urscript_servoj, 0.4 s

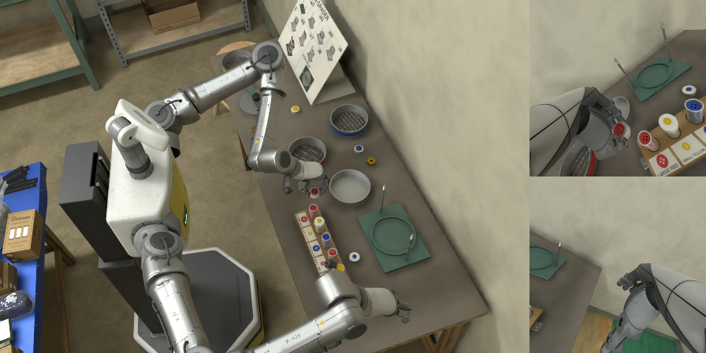R joints 75 94 -59 90 -87 66 -162, 622 -452 302, 0 0 -100, 100 0 0, 104, tips 9 -10 133, 25 112 135, 7 113 135, -11 113 131. L joints 93 44 -92 135 54 -92 125, 539 34 140, 0 1 -100, -98 -19 -1, 24, tips 15 -30 134, 26 -70 136, 6 -69 135, -11 -46 60. Torso joints 650. Base. Camera 428 -920 1597, -2 58 -81, 99 -10 -10
servoj([1.3062, 1.6336, -1.0354, 1.5723, -1.5240, 1.1534, -2.8358]) # right
rq_move(0) # right
set_thumb([0.009, -0.010, 0.133]) # right
set_index([0.025, 0.112, 0.135]) # right
set_middle([0.007, 0.113, 0.135]) # right
set_ring([-0.011, 0.113, 0.131]) # right
servoj([1.6227, 0.7645, -1.6001, 2.3520, 0.9501, -1.6138, 2.1787]) # left
rq_move(197) # left
set_thumb([0.015, -0.030, 0.134]) # left
set_index([0.026, -0.070, 0.136]) # left
set_middle([0.006, -0.069, 0.135]) # left
set_ring([-0.011, -0.046, 0.060]) # left
set_torso([0.650])
set_base([0.000, 0.000, 0.0000])

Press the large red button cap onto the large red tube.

servoj([1.3066, 1.6333, -1.0351, 1.5734, -1.5240, 1.1534, -2.8345]) # right
servoj([1.6209, 0.6748, -1.5996, 2.3190, 0.9549, -1.6408, 2.2353]) # left
rq_move(233) # left
set_thumb([0.016, -0.064, 0.120]) # left
set_index([0.022, -0.049, 0.128]) # left
set_middle([0.006, -0.053, 0.128]) # left
set_ring([-0.011, -0.045, 0.061]) # left
set_base([0.000, 0.000, -0.0003])
